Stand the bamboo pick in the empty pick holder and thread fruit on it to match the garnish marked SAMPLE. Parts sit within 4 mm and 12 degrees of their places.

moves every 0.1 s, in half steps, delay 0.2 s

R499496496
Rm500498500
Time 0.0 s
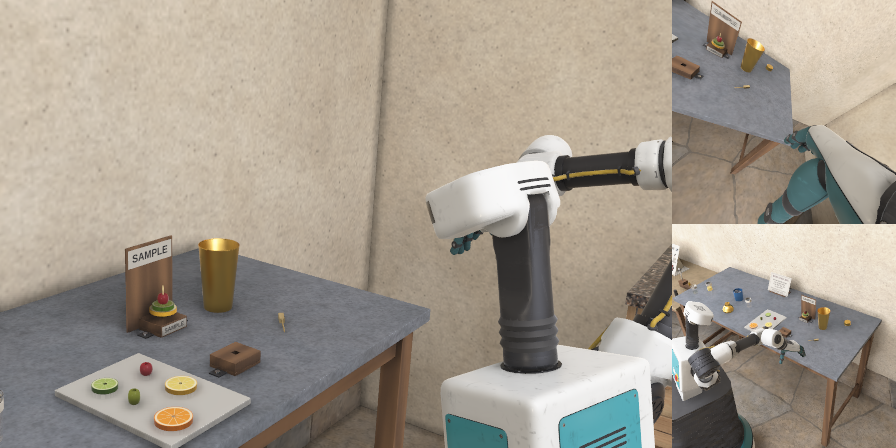C516 R573610584500600500440500580096t515488623i521606624m504606625r487607622l472604602e640551503

Ri498500500m500481499r500489501l500498501
Ri496500500m500456485r500458494l502476507
Ri495500500m502445462r502437467l506446496
Rm502459456r503449447l507439468
Ri498500500m502482469r502477457l505461455
Rl501489465
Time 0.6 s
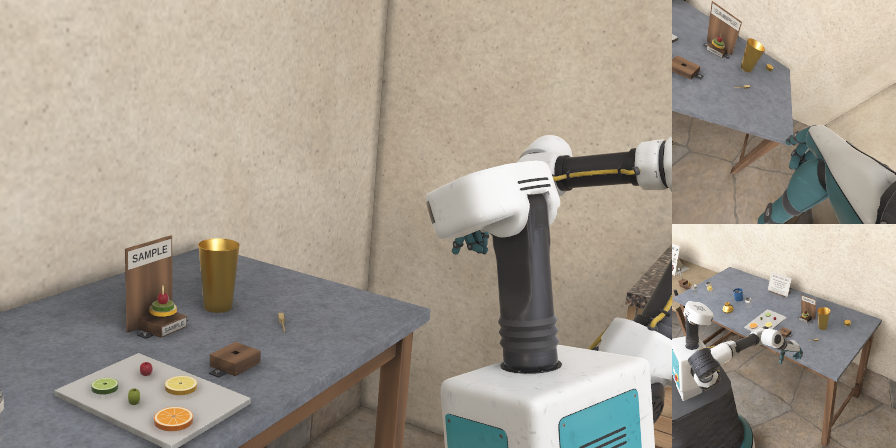C516 R573610584500600500440500580072t515488623i516604624m506545585r490540580l478541586e640551503

Rm500499494r500500496l500500486
Rm500500495r500500498l501500497
R500492498r500500498l501500498
R499482496r500500498e504490501
R501468494r500500498l500500498e506474499
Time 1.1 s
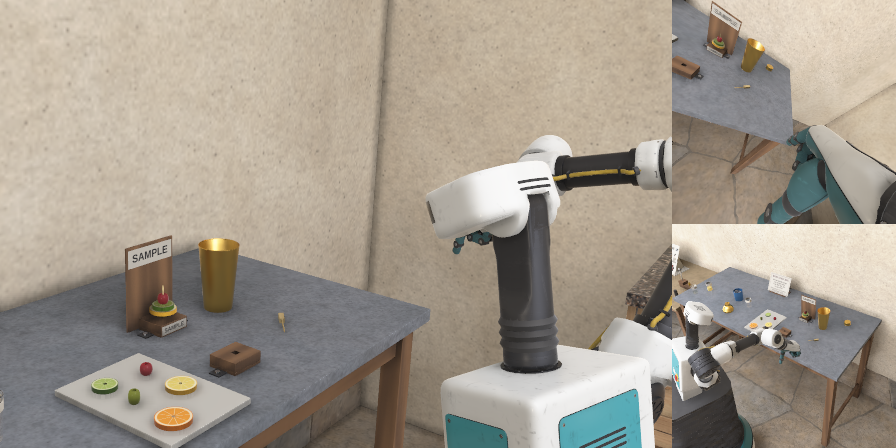C516 R573610584500600500440500580072t515488623i515605624m506543574r490540569l479538563e640551503

R501454494502500502500r500500498e506458501
R503448493l500500499e506452501
R506432490503500503500l500501499e508448490
R509418486505500503500r500501499e514450479
R510416481507500503500e519452475
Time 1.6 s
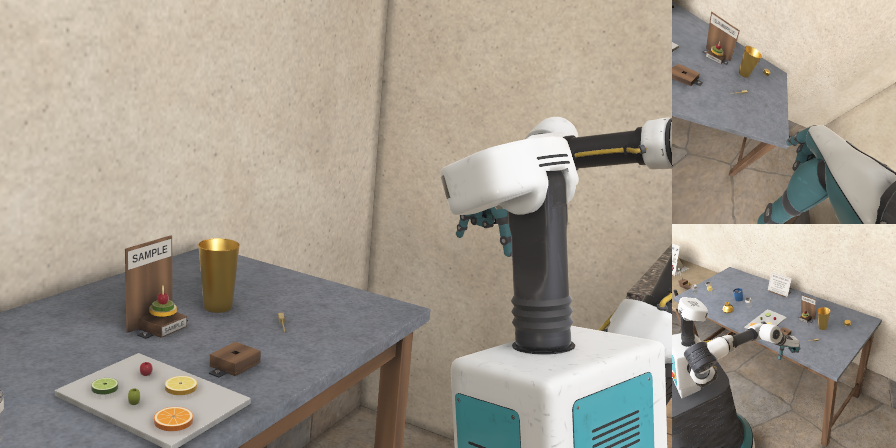C516 R574598583499600501440498580072t515488623i515605624m506543574r490539567l479538560e640540501

R510418479507500505500e524454477
R508426482e523456483
R511424483505500503500e522456481
R509428484505500503500e521456483
R509428484505500503500e523458483
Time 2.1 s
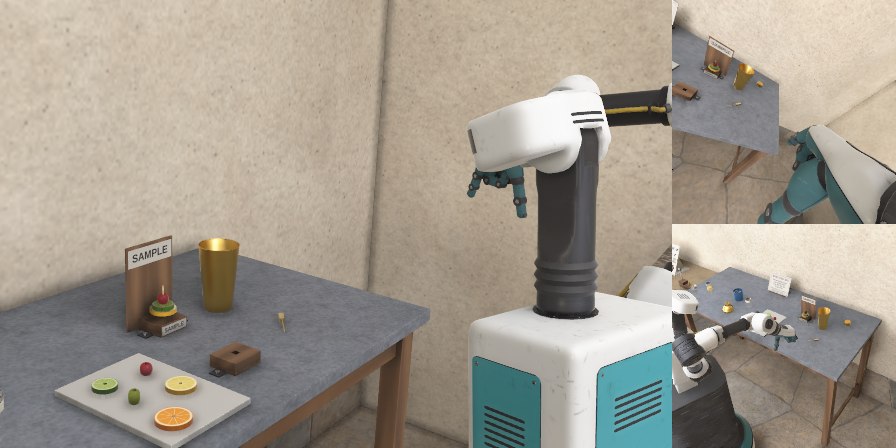C516 R577577579495600507441492580072t515488623i515605624m506543574r490540566l479539560e644527494

R507430484505500503500e521458483
R507428484505500503500e521458485
R507428484505500503500e521458485
R507430484e519458486
R507430486505500503500e520458488
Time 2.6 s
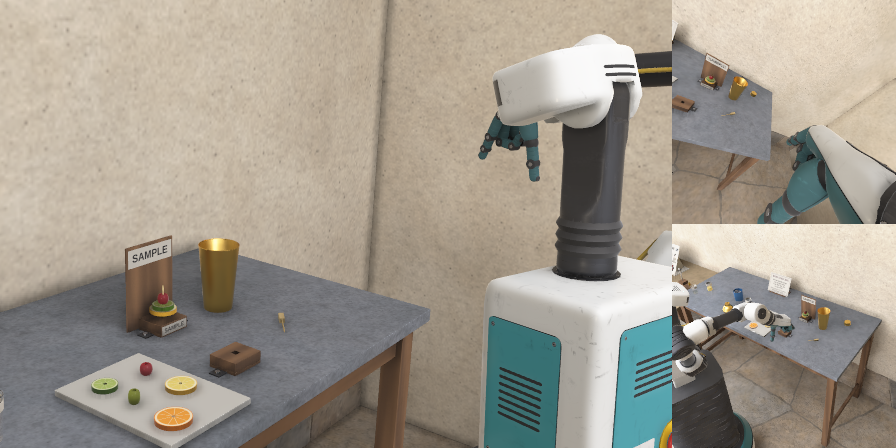C516 R579560575492599511441487579072t515488623i515605624m506543574r490540566l479539560e648515489

R505434487e518460488
R505434487502500502500e518460490
R506436489502500502500e516456490
R502444491502500502500e518460496
R501458494e521468504
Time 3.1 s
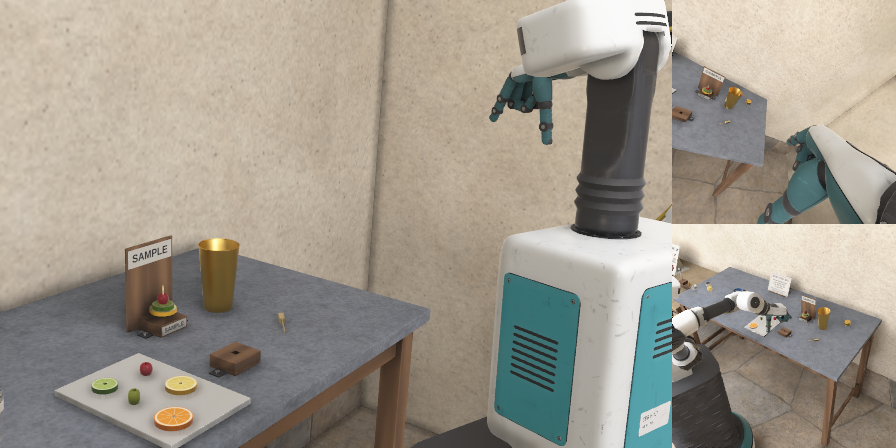C516 R581544573490599513441483579072t515488623i515605624m506543574r490540566l479539560e651503484

R499474494e518482506
hold
R496496499500500500500
hold
hold
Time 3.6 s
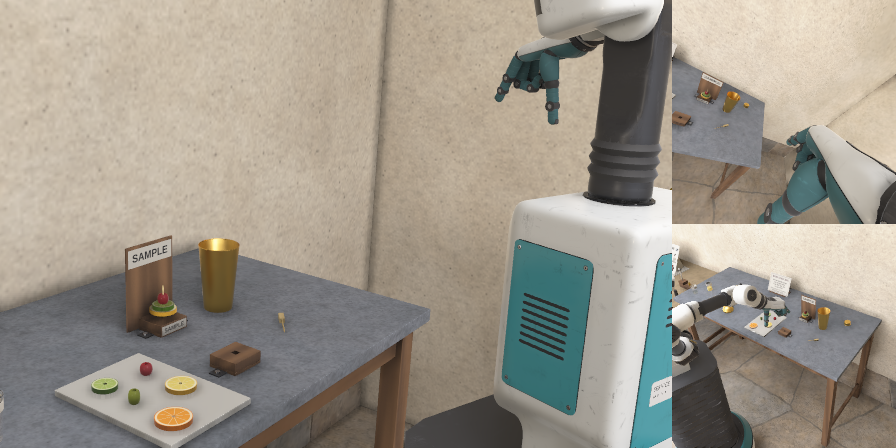C516 R582540572489599514441483579072t515488623i515605624m506543574r490540566l479539560e653498485

hold
R503508522506496490500t500502501i500498501
R511524549512490479500t500512501i500489501
R525542578518480470500i500488501
R537550596523470464500t500513501i500487500
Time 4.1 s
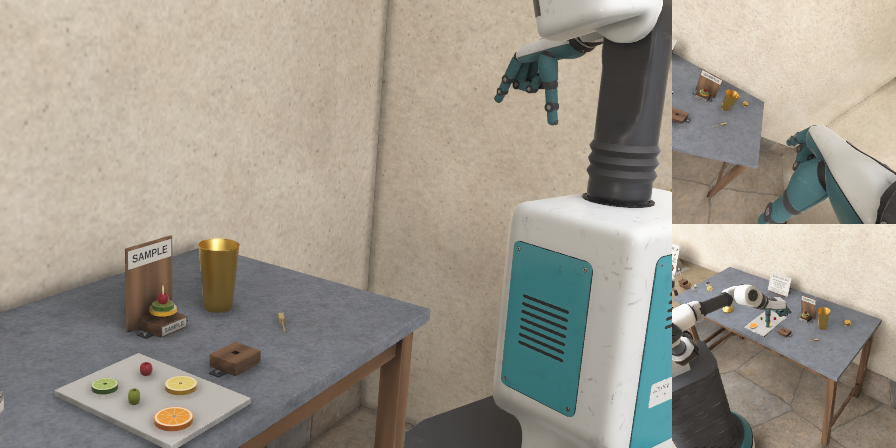C516 R583542576495598517438484577067t515490624i515601625m506543574r490540566l479539560e653499489

R547558604525466466500i500488500
R549560604529464471500t500506498i500486500
R538566602533462481500t500509499i500488500
R526572603537462490500t500511500i500495500
R514580601541464499500t500504500i500496500
